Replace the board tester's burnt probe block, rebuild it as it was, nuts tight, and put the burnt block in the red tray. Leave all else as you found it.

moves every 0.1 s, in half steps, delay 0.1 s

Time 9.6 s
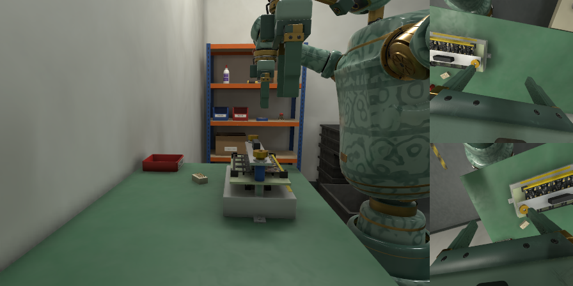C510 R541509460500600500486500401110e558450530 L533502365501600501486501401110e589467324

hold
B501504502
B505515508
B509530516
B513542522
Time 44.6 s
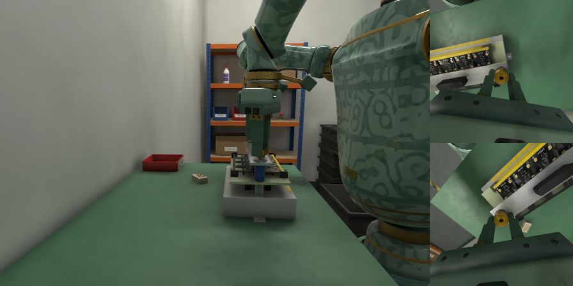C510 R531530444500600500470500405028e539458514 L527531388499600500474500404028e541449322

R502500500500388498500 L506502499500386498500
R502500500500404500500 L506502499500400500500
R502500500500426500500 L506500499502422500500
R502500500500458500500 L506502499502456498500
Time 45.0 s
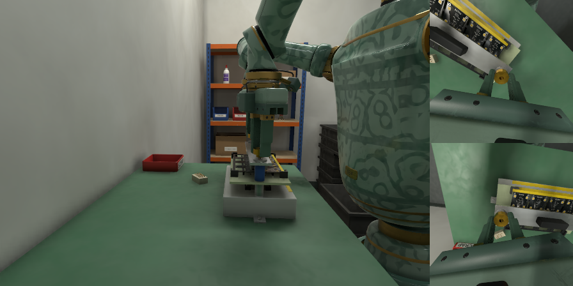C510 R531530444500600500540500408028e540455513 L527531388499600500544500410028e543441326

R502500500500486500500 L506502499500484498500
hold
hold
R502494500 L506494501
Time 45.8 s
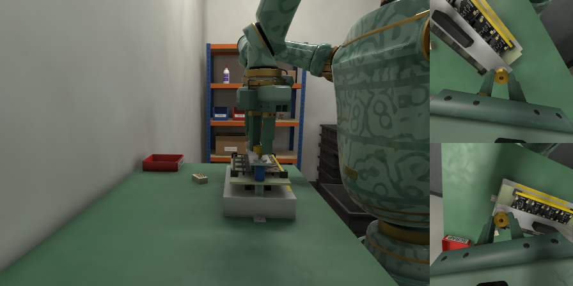C510 R531529444500600500546500411028e540454513 L527530388500600500550500413028e543440327

R502498500
L504496499
R502494502 L504494499
R502488502500502500500 L506488499
R503476504500512500500 L505474497500508500500
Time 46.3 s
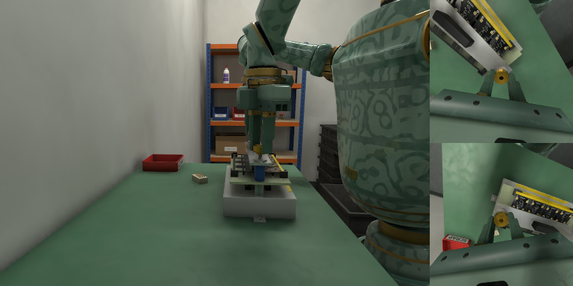C510 R531527444500600500545500410028e541453513 L528528388500600500549500413028e544439326

R503464505500526500500 L506464491500518500500
R505472515500554500500 L504474481500536500500
R505490524500580500500 L506488470500554500500
R506500527500596500500 L509496462500572500500
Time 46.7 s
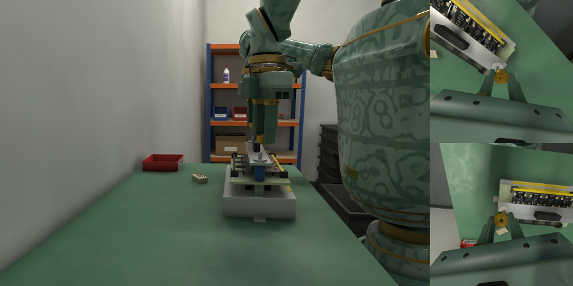C510 R532523447500600500508500400028e543452517 L529524384500600500525500403028e547440320

R506500529502604500500 L512498457500584500500
R508498531502606500500 L513498454498590500500
R506498531500608500500 L511498453498592500500
R506498531500610500500 L511500453498592500500
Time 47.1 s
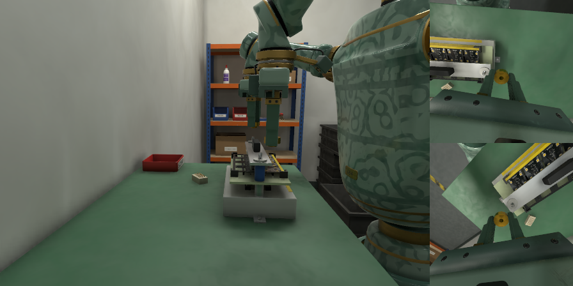C510 R533523454500600500434500424028e547456524 L531523374500600500460500408028e551448308

R506500529502608500500e517508525 L511500455498592500500
R506500529502608500500 L513500454498592500500
R506498531502608502500 L513500453500592498500
R508498531502608502500 L512504457500586498500
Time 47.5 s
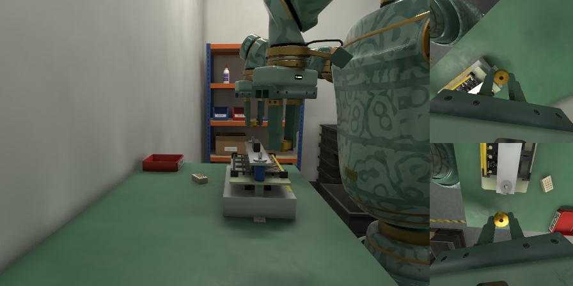C510 R534523461500600500400500496028e551458530 L534524364500600500411500455028e559457297

R508502529500606502500 L510516461498578500500
R506516527500598500500 L508540468498564500500
R505536525500586500500 L505564476500548500500
R504570518502558500500 L504584489500526500500
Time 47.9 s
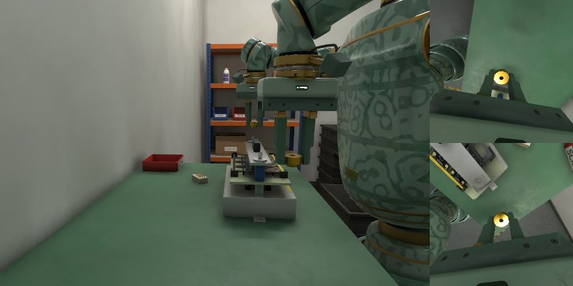C510 R535527467500600500424500564028e556464536 L535532357500600500400500502028e563467291

R502602510502532500500 L501596496
R501616504500514500500e489556494 L500600500500502502500
R502614500e488554492 L500596502
R504596499e490548492 L502576502
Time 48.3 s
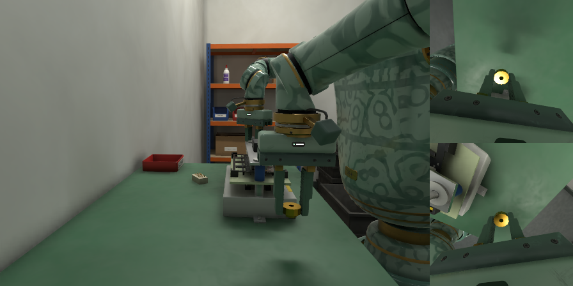C510 R536550468501600501434500576028e553476535 L535554356500600500400500507028e561477292

R502574500e492538491 L502556502
R502544500 L500534502
R502522500 L500520500
R502508500
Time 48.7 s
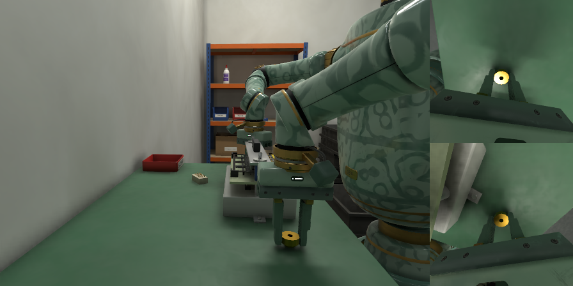C510 R536562468500600500434500575028e552482534 L536563356500600500400500507028e560482293

hold
hold
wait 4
R500500500500500502514 L500500500500500500514
hold
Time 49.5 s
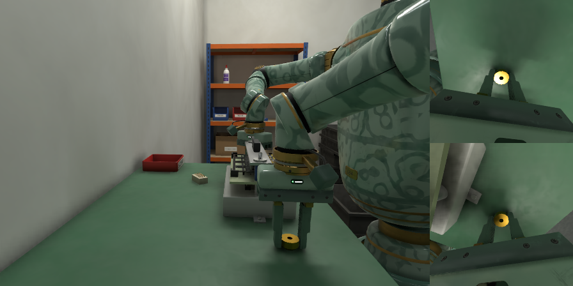C510 R536562468500600500434500575030e552482534 L535563356500600500400500507040e560482293

hold
L500498502
hold
hold
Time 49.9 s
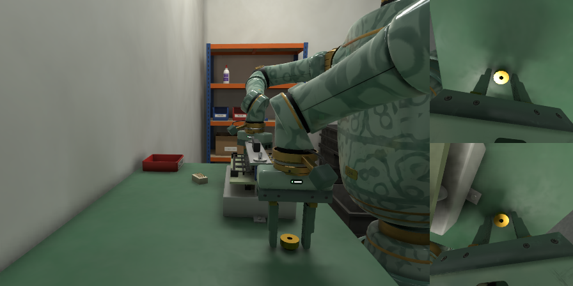C510 R536562468500600500434499575042e552482534 L535563356500600500400500507042e559482293

hold
R500490500 L502490500
R500476500 L502476500
R502450500 L500446500
R502426500 L500418498
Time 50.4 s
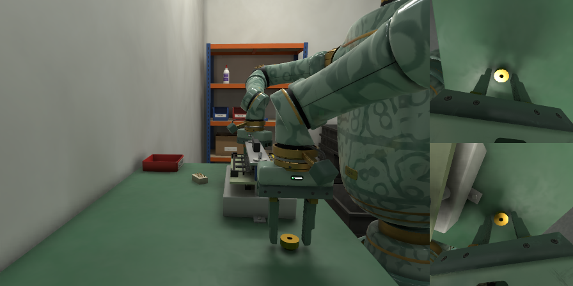C510 R536556468499600500434499575042e553480534 L535557356500600500400500507042e560479292

R500408500 L502396500
R500398500500500498500 L502388502
R498398492 L498394513
R496406480 L494406530
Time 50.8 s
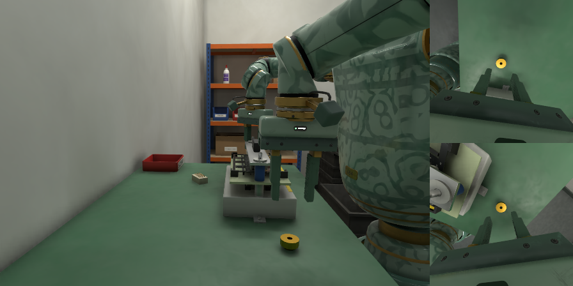C510 R536538468500600500434500575042e555469536 L535537357499600500400499507042e563468291

R492426463 L487432556e454440546
R489446445 L479458580e434448566
R487470425 L477480597e423464585
R485488415 L476494603e425478593
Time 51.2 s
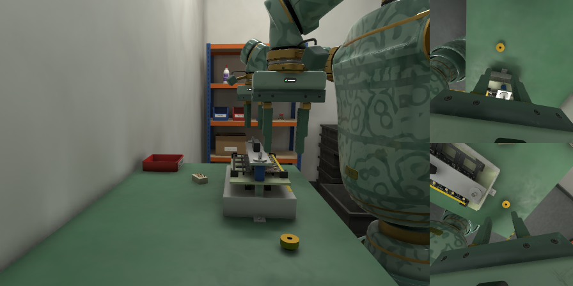C510 R534523458500600500434500575042e547462526 L532524370500600500400500507042e550457305

R488504429 L481506588e441494579
R492518453 L486516564
R497536474 L493534536
R500548490 L497550515
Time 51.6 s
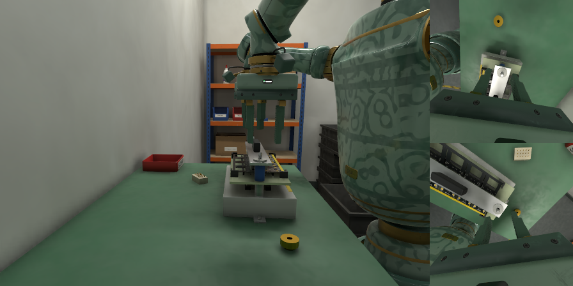C510 R531525445500600501434500575042e539464516 L528526387500600499400500507042e540458318

R500540498 L499544504
R502526500 L502526500
R502510500 L504512499
R502502500500500500480 L502504500500500500480
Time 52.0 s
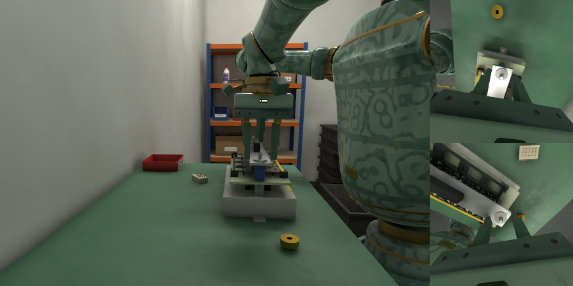C510 R531533444500600500434500575042e538468515 L528534388500600500400500507042e539463319

hold
L500498500
hold
hold
R500500500500500502494 L502500500500500500494
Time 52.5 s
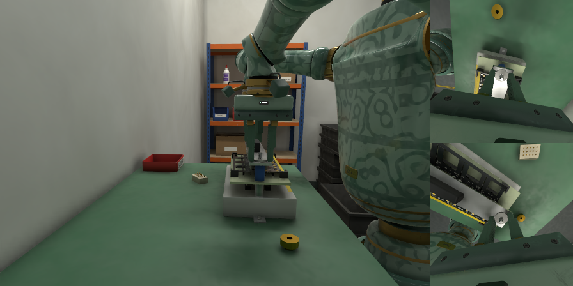C510 R531533444501600500434500575027e538468515 L527534388500600500400500507027e539463319

hold
hold
R500480500 L502480500
R500462502 L502460498
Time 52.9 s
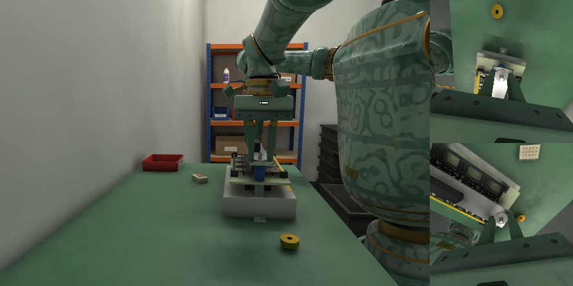C510 R531532444500600500434500575027e538467515 L528533388500600500400500507027e539462319

R499452515 L498452490
R496456531500500500500 L494458479
R492474561 L487474458
R487490588 L479490437
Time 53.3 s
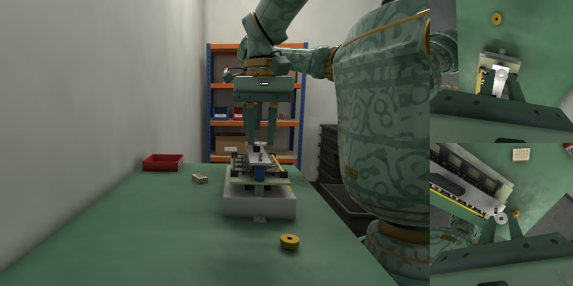C510 R530524452500600500434500575027e544462522 L526524383500600500400500507027e543457314

R485498607 L477506425
R486504613 L476520423
R488522600 L481542437
R490544580 L485562458
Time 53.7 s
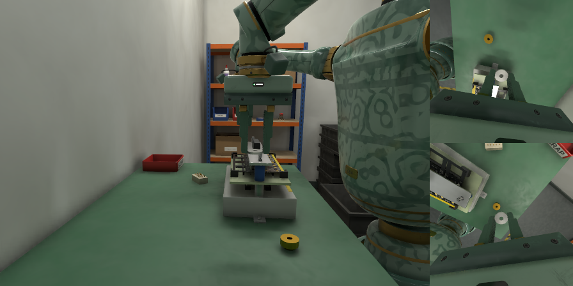C510 R527525474500600499434500575027e559465539 L521529367500600500400500507027e551463302

R492574553 L491582477
R496598529e506536509 L496596493
R500612510 L500600498
R500612502 L500596500
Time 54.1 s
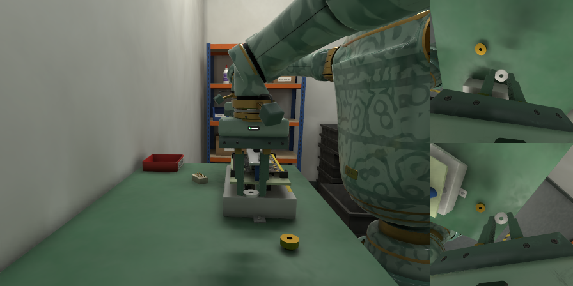C510 R526545482501600500434500575027e562473541 L520549364500600500400500507027e550475301

R502594500 L502576502
R502570500 L502556502
R502542500 L500536500
R502522500 L502520500
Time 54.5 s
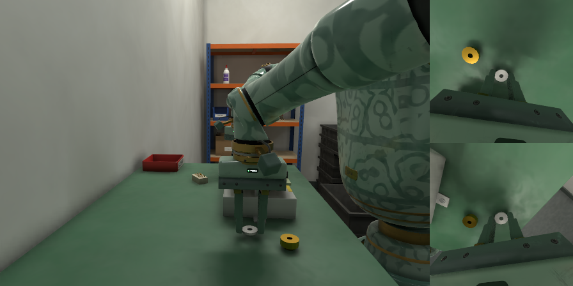C510 R526561482500600500434500575027e559480540 L520563364500600500400500507027e549483303

R502508500 L502508500
hold
R500500500
hold
R500500500500500500513 L500500500500500500513
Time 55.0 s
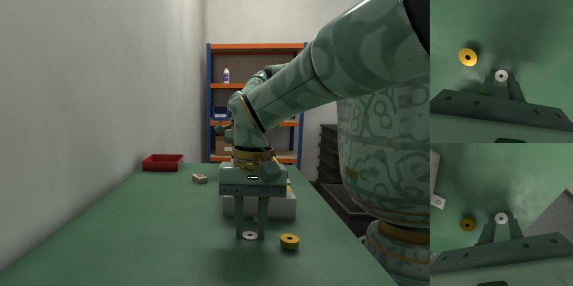C510 R526563482500600500434500575027e559481540 L520564364500600500400500507027e549484303

hold
hold
hold
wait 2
R500486500 L500490502
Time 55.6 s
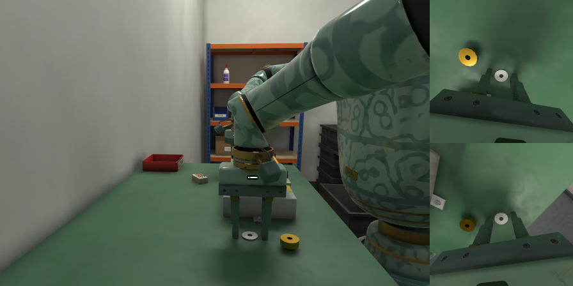C510 R526563482500600500434500575040e559481540 L520564364500600500400500507040e549484303

R500472500 L500474500
R502448500 L502444500
R502428500 L502414500
R498412498 L502392502500498500500
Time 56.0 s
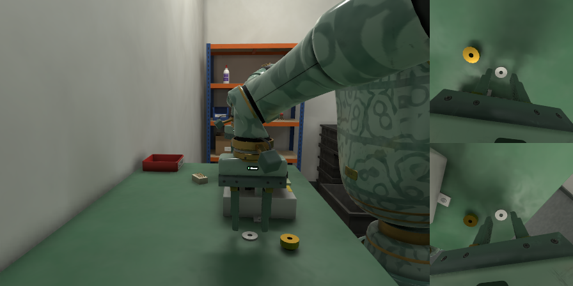C510 R526555482500600500434500575040e561476541 L520555364500600500400500507040e550478301

R495408495 L503384504500496500500e508426498
R489420488 L506388517500484498500
R484438481 L508400537500468498536
R480464482 L511428563500446498500
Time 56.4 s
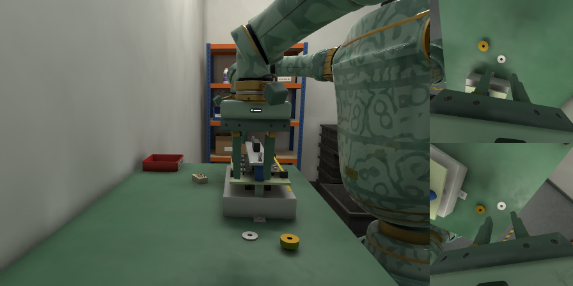C510 R524535479500600500434500575040e561469540 L521529368500600500400500494055e550462303

R482484483 L515456585500426500500
R490494490 L521480604500410500500
L523494614500400500500
L524500620502396500500
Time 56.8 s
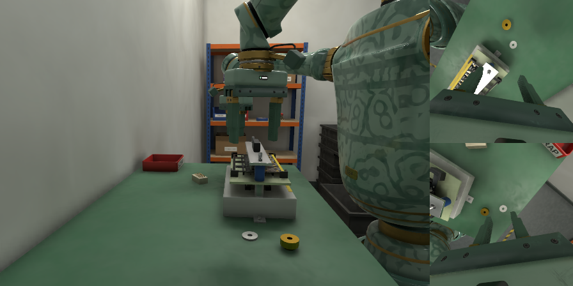C510 R521533477500600500434500575040e558468538 L524523387500600499418499443076e541449323

L524500618502398500500
L521500602502410500500
L516500580502428500500
L511508553502452500500
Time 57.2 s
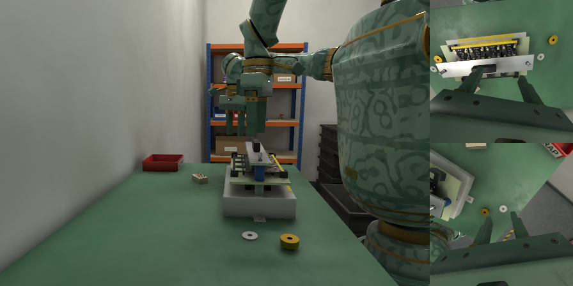C510 R521533477500600500434500575040e558468538 L528523410500600499475499403076e538439347

L506518529502474502500
L502516512502488502500
L501510504
hold
